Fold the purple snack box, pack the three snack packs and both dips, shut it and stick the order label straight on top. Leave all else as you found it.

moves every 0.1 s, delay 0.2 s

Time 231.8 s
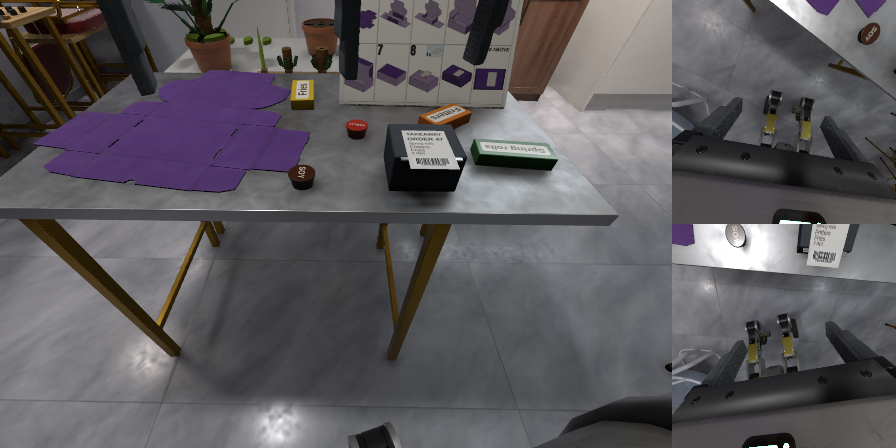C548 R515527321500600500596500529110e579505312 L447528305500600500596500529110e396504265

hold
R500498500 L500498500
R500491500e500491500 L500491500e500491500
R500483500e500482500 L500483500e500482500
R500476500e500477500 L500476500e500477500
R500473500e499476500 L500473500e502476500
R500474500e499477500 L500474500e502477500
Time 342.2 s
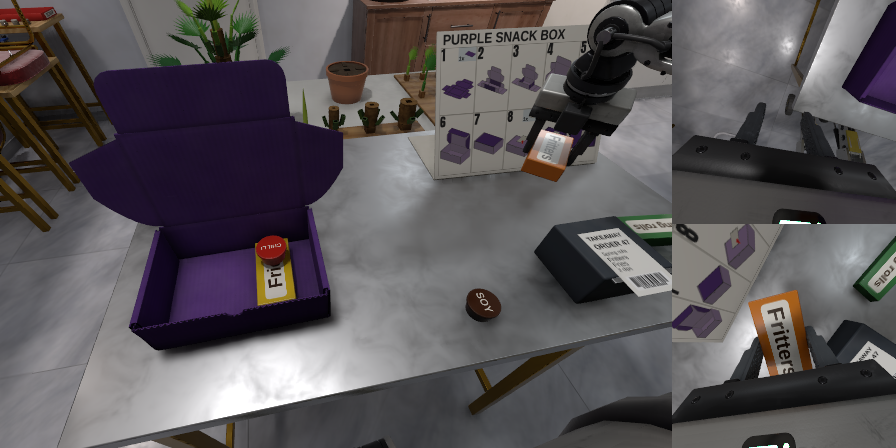C548 R593579365515597521582500443057e614528288 L402575273500600500596500529050e371525208

R439501473499491500500
R439500473499491501500
R439501473499490501500
R439501473499490501500e479490524
R438500474500490501500e473486527
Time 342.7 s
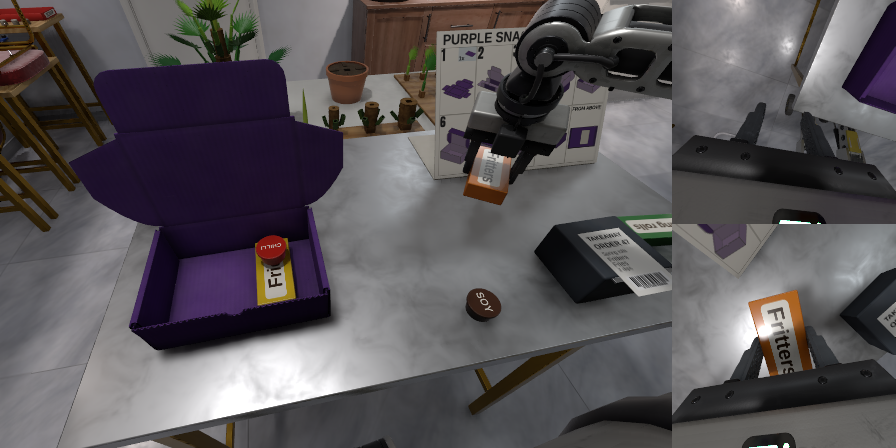C548 R558579349510597522591500459057e611525293 L402575273500600500596500529050e371525208

R438500476500490500500
R438501478500490500500
R437501480499489501500
R437500482499489501500e448490528
R436500483500489501500e445489524
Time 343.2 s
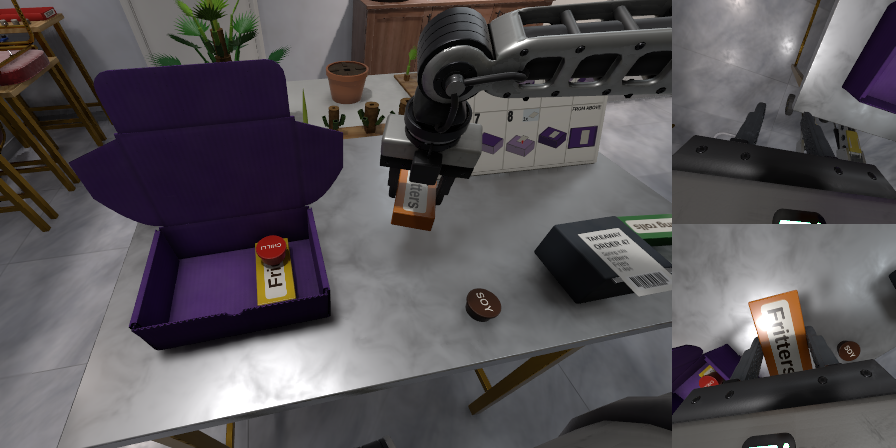C548 R526580336506597524597499477057e595519308 L402575273500600500596500529050e371525208

R436499485500489500500
R436499484500489500500
R436500484500489501500
R436500484500489501500
R436500485500489501500
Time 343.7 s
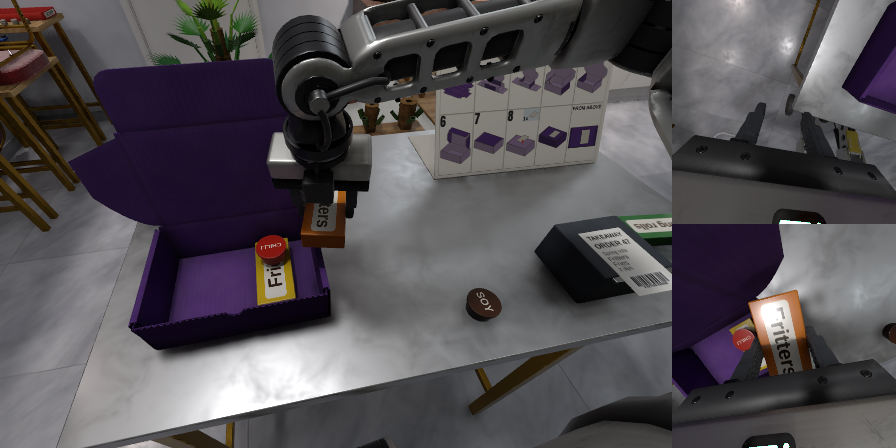C548 R495579328502597524600499495057e565515320 L402575273500600500596500529050e371525208

R436500485500489501500
R438501485500489501500
R446507487501490501500
R457513490501492501500
R476510496
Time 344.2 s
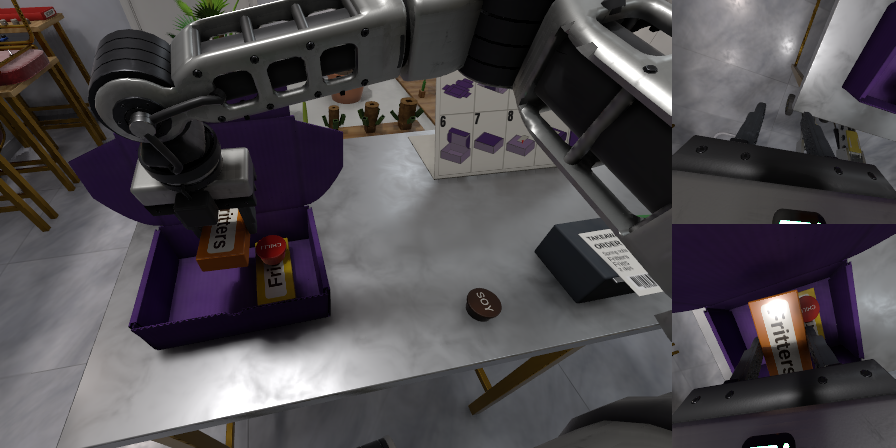C548 R458580319497597524599500516057e533517319 L402575273500600500596500529050e371525208

R492504500500499500500
hold
hold
hold
hold
R500513501
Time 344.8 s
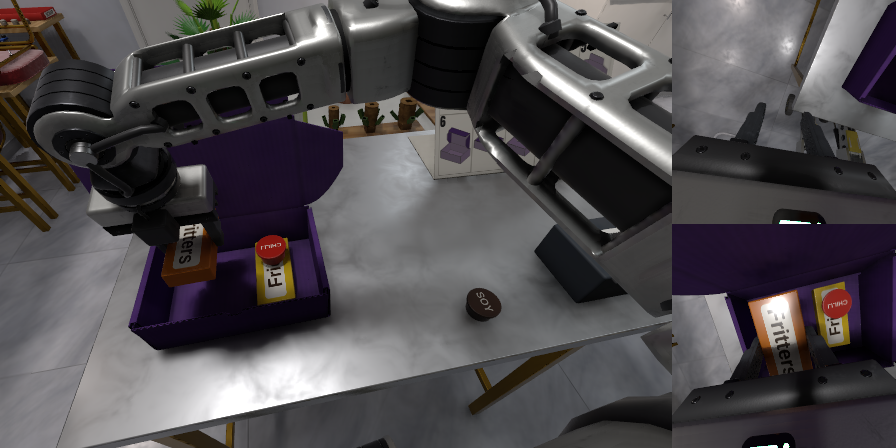C548 R449583317495597524598500521057e522520316 L402575273500600500596500529050e371525208

R499528501500501500500
R499536501
R500537501
R500537500
R500535499
